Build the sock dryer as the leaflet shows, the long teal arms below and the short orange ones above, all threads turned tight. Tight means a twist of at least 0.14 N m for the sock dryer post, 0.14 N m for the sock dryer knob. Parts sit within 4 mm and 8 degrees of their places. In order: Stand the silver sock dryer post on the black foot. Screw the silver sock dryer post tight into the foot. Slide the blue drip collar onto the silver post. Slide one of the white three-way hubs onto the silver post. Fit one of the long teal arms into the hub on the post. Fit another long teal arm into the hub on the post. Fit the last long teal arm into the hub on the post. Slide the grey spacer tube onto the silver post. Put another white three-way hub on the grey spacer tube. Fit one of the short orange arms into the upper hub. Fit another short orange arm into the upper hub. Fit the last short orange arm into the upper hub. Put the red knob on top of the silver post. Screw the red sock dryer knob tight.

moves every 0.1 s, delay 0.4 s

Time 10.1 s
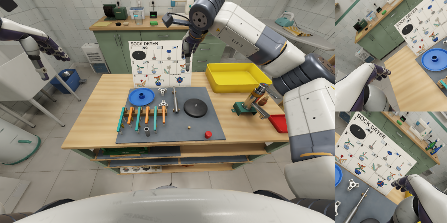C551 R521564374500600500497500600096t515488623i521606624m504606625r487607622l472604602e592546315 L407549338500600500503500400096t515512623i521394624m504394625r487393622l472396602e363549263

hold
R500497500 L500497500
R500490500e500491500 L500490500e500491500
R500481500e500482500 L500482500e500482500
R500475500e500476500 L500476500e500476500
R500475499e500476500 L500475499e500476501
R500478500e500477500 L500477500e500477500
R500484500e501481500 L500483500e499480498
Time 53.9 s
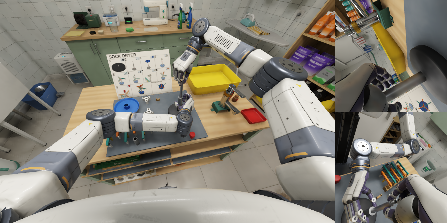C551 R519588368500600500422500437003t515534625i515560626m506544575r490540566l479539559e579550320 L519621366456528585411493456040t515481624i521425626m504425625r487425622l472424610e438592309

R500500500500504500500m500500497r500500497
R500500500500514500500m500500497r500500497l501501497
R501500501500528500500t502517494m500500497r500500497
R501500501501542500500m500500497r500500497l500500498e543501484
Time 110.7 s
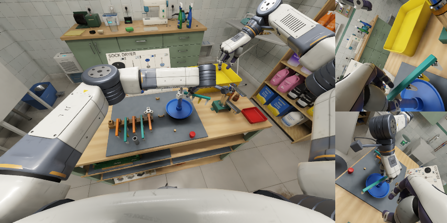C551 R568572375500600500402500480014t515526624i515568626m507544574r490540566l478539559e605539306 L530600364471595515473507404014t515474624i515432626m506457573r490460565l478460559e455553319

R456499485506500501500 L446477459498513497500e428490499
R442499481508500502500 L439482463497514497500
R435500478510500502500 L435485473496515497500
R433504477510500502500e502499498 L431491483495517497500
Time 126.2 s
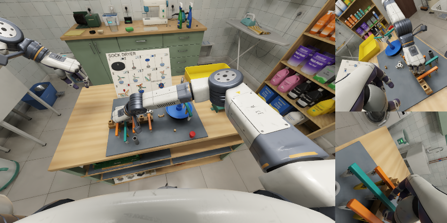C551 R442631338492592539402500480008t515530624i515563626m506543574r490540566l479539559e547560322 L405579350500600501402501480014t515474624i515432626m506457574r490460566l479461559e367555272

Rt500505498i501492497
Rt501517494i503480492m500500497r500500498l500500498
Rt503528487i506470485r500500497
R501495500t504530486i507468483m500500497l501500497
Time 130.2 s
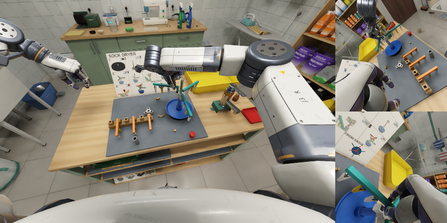C551 R509596370534594493529496596000t515536624i516556626m506545563r490543556l478542551e564540322 L405579350500600501402500480014t515474624i515432626m506457574r490460566l479461559e367555272

R499506500
R500505500
R500506500
R500505500
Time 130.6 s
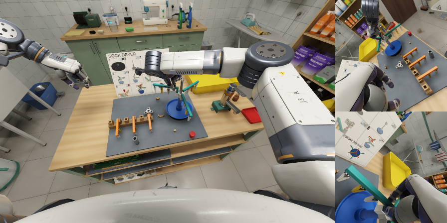C551 R509598370534594497529493596000t515536624i516556626m506545563r490543556l478542551e564541322 L405579350500600501402500480014t515474624i515432626m506457574r490460566l479461559e367555272

R500505500
R500505500
R500505500
R500505500
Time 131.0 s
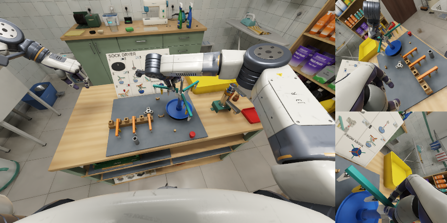C551 R509600370534594497529493596000t515536624i516556626m506545563r490543556l478542551e564543322 L405579350500600501402500480014t515474624i515432626m506457574r490460566l479461559e367555272

R500505500
hold
hold
Rt506530486
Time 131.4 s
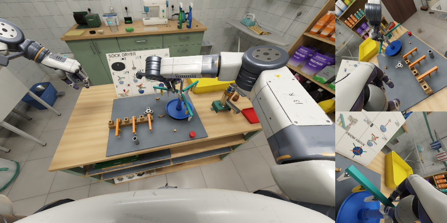C551 R509602370534594497529493596000t515536624i516556626m506545563r490543556l478542551e564544322 L405579350500600501402500480014t515474624i515432626m506457574r490460566l479461559e367555272

hold
hold
hold
R500501501500501500500
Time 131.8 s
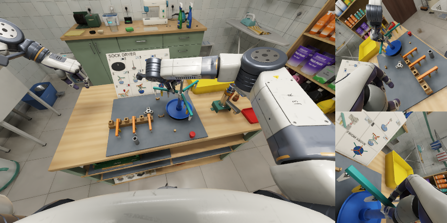C551 R509603370534594497529493596000t515536624i516556626m506545563r490543556l478542551e564544322 L405579350500600501402500480014t515474624i515432626m506457574r490460566l479461559e367555272

R500501501500502500500
R500500501500502500500
R501500501500502500500
R501500501501502500500
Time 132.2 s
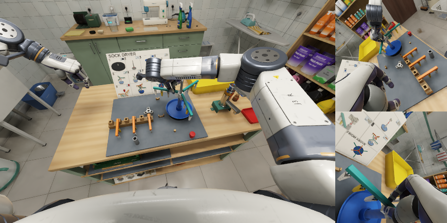C551 R509603370534594497529493596000t515536624i516556626m506545563r490543556l478542551e564544322 L405579350500600501402500480014t515474624i515432626m506457574r490460566l479461559e367555272

hold
hold
hold
Rt503520492i504479491
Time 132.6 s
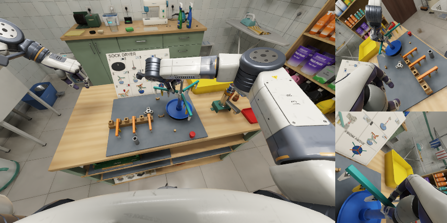C551 R509603371534594496532493595000t515536624i516556626m506545563r490543556l478542551e563545322 L405579350500600501402500480014t515474624i515432626m506457574r490460566l479461559e367555272

Rt501505499i501495499
Rt500498500i500501500
Rt500496500i500503500
Rt500494500i499507499m500500501r500499501l500500501
Rt500490500i499511499m500499505r500498504l500500503
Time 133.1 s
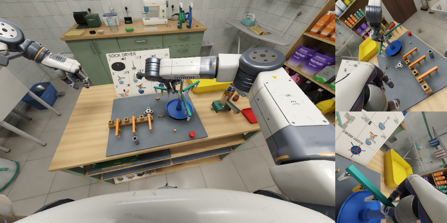C551 R509603371534594496532492594000t515536624i516557626m506545563r490543556l478542551e563545322 L405579350500600501402500480014t515474624i515432626m506457574r490460566l479461559e367555272

Rt500494500i499508499m500499504l500499503
Ri500504500m500499507r500499506l501498505
Rm500500504l500499503
Ri500499500m500501504r500500502l500500503
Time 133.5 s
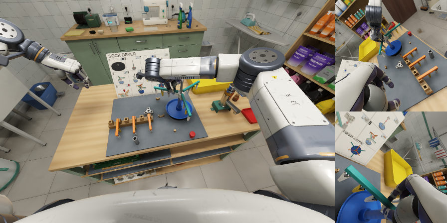C551 R509604371534594496532492594010t515529624i515564625m506545564r490542557l478541552e563545322 L405579350500600501402500480014t515474624i515432626m506457574r490460566l479461559e367555272

Rm500500502r500500502l500500502
Rt500501500m500500502r500500502
R498497500m500500502
R495488501m500500502r500500502l501500501e496490499
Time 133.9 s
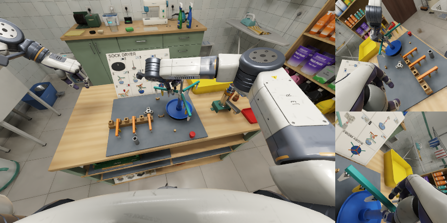C551 R509604371534594496532492594015t515526624i515568625m506544571r490541563l478540557e563545322 L405579350500600501402500480014t515474624i515432626m506457574r490460566l479461559e367555272

R488479501500500502500m500500502
R478471496501501505500r500499501
R470475484503502510500l500499501
R468496464506504518500
R469517447508505525500e514517501
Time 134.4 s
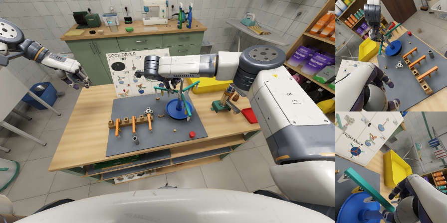C551 R507599371533594496532492594014t515527624i515568625m507544573r490541565l479540559e561542322 L405579350500600501402500480014t515474624i515432626m506457574r490460566l479461559e367555272

R471528440509505528500
R471529438510506529500
R470530438510506528500
R469530438511506528500
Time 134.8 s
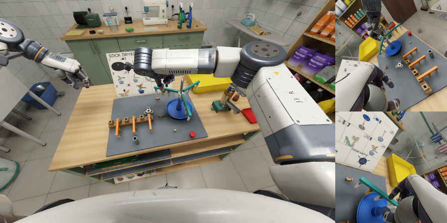C551 R494596359511599503538493592014t515527624i515567625m507544574r490540566l479539560e562543322 L405579350500600501402501480014t515474624i515432626m506457574r490460566l479461559e368555273

R468531437512505527500e474543497
R469531439512505527500e464546492
R471532442512505525500e464563484
R475533451510505522500e472576474
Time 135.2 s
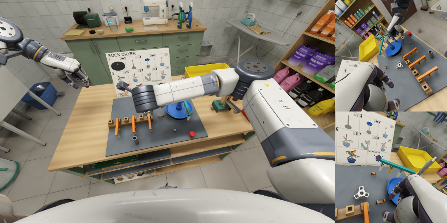C551 R480607334472594519548496588014t515527624i515567625m507544574r490540566l479539560e561558323 L405578350500600501402501480014t515474624i515432626m506457574r490460566l479461559e367555273

R484533469507503514500e488567472
R494529487e501546478
R499517497e505523488
hold
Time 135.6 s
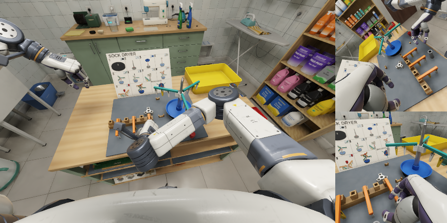C551 R467620312444575536554499584014t515527624i515567625m507544574r490540566l479539560e547583317 L405579350500600501402501480014t515474624i515432626m506457574r490460566l479461559e367555273

R500500501
hold
Rt500496500i500503500
R497505503t500492500i500508500e501506497
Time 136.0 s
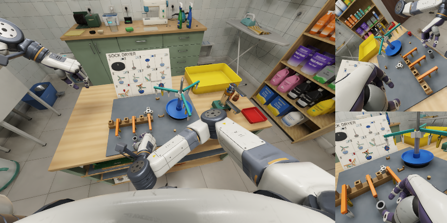C551 R465628308441571539555500583014t515527624i515567625m507544574r490540566l479539560e547596310 L405579350500600501402500480014t515474624i515432626m506457574r490460566l479461559e367555272

R491511507e501514492
R488514509e501519488
R488514508500500501500e500518487
R492510505e500514490
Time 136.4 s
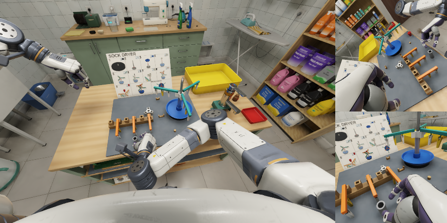C551 R464629309441571539555500583019t515523624i515571625m507544574r490540566l479539560e548596310 L405579350500600501402500480014t515474624i515432626m506457574r490460566l479461559e367555272

R497505502
R499501500500500500500
R500500500
hold
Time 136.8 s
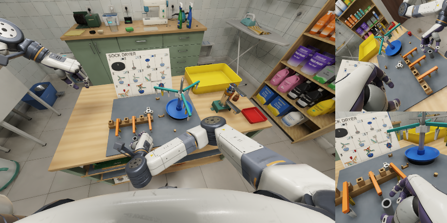C551 R460634312441571539555500583025t515519624i515575625m507544574r490540566l479539560e548603306 L405579350500600501402501480014t515474624i515432626m506457574r490460566l479461559e367555272

Rt500505500i500496500
hold
Ri500496500
Rt500503500i500496500
Rt500503500i500496500
Ri500496500
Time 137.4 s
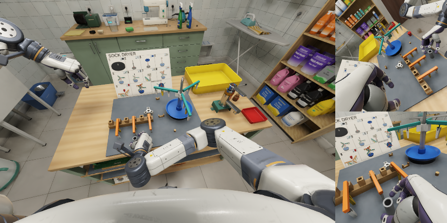C551 R460634312441571539555500583021t515522624i515573625m507544574r490540566l479539560e548603305 L405579350500600501402500480014t515474624i515432626m506457574r490460566l479461559e367555272

Rt500503500i500496500
Rt500503500i500496500
Rt500503500i500496500
Rt500503500i500496500
Rt500503500i500496500
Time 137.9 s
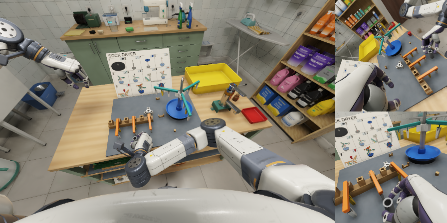C551 R460634312441571539555500583014t515526624i515567625m507544574r490540566l479539560e548603305 L405579350500600501402500480014t515474624i515432626m506457574r490460566l479461559e367555272

Rt499500500i500499500
Rt500505499i501495499m500500499r500500499l500500499
Rt501511497i502490497m500500497r500500497l501500497
R500497500t501514496i502487495
R501488501m500500497r500500497l501501497e502503497
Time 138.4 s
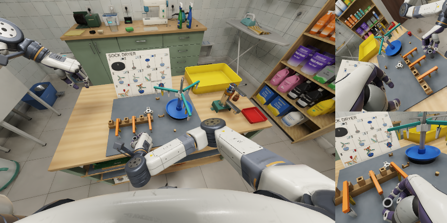C551 R460634312441571539555500583010t515528624i515563626m507544574r490540566l479539560e548603305 L405579350500600501402500480014t515474624i515432626m506457574r490460566l479461559e367555272

R505477505t501514496i501487496m500500497r500500497l501501497e508506495
R514467513500498500500m500500497e521509494
R524459522500497500500m500500497r500500497l500500498e531505498
R532454529500496500500m500500497r500501497l500500498
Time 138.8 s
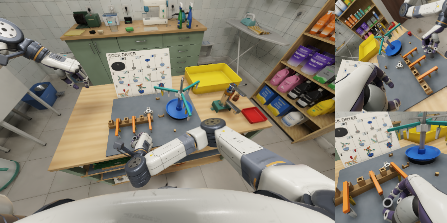C551 R460632312441571539555500583008t515530624i516562625m507544571r490540563l479539557e548604305 L405579350500600501402501480014t515474624i515432626m506457574r490460566l479461559e367555272

R534452532501496500500
R535451533501496500500m500500497r500501498l500501498e541469517
R534451533501496500500e543462517
R534450533500496500500e543462513
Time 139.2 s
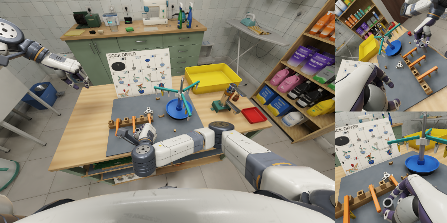C551 R468616320440571537552501585008t515530624i515562625m507544567r490540559l479540554e559605305 L405579350500600501402501480014t515474624i515432626m506457574r490460566l479461559e367555272

R535450532500496500500m500501498r499501499l500501499e542466506
R535451531500496500500e541469501
R535451532500496500500e539469498
R534451533500496500500r500501499e536470496
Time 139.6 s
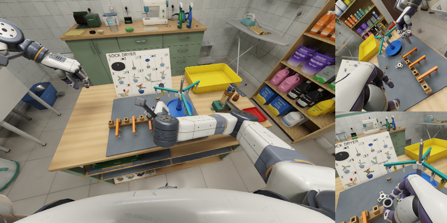C551 R483596333438571533547500588008t515530624i515562625m507544564r490541557l479541552e576591311 L405579350500600501402501480014t515474624i515432626m506457574r490460566l479461559e367555272

R535451534501495501500e536471492
R536455534501495501500e530480490
R540462536500495500500e526487488
R542477538500495500500e526494484
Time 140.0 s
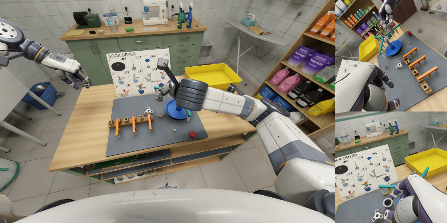C551 R497576346436571529542500591008t515530624i515562625m507545563r490542556l478542551e592578310 L405579350500600501402501480014t515474624i515432626m506457574r490460566l479461559e367555272

R539493537500496500500e524498483
R527510525500497500500e517506485
R513517512e511509489
R503512504
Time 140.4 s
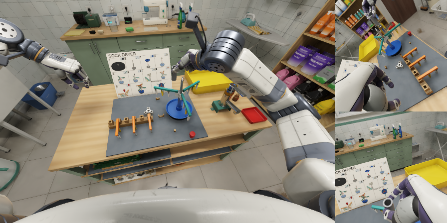C551 R513561360434571525535500594008t515530624i515562625m507545563r490542556l478542551e604571305 L405579350500600501402501480014t515474624i515432626m506457574r490460566l479461559e367555272

R500504501
hold
hold
R500505500501500500500
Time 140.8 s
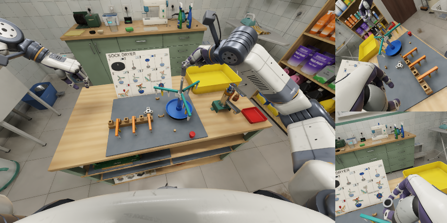C551 R520565367433571523532500595008t515530624i515562625m507545563r490542556l478542551e609573301 L405579350500600501402500480014t515474624i515432626m506457574r490460566l479461559e367555272

R499509500
R499512500
R499512500
R500512500
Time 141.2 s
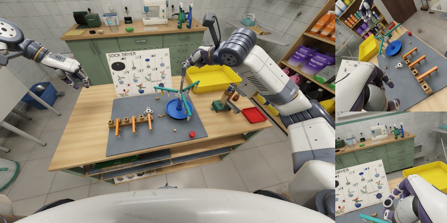C551 R520565367433571523532500595008t515530624i515562625m507545563r490542556l478542551e609574300 L405579350500600501402500480014t515474624i515432626m506457574r490460566l479461559e367555272

R501512500
R501511500
R500512500
R500518500
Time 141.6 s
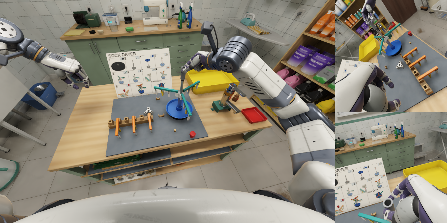C551 R520570367433570523532499595008t515530624i515562625m507545563r490542556l478542551e610577299 L405579350500600501402501480014t515474624i515432626m506457574r490460566l479461559e367555272

R500525501
R500531501
R500533500e504513489
R500529500e504510490
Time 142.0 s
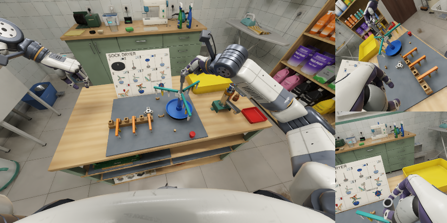C551 R520576367433571523532499595008t515530624i515562625m507545563r490542556l478542551e611579297 L405579350500600501402501480014t515474624i515432626m506457574r490460566l479461559e367555272

R500522500
R500514500
R500509500
R500505500
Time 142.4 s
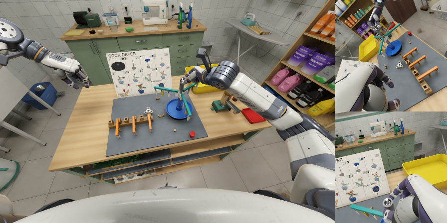C551 R520589367433571523532499595008t515530624i515562625m507545563r490542556l478542551e612585293 L405579350500600501402501480014t515474624i515432626m506457574r490460566l479461559e367555272

hold
hold
Rt501507498i501493498 Lt500504500i499496500
Rt500499500i500499500
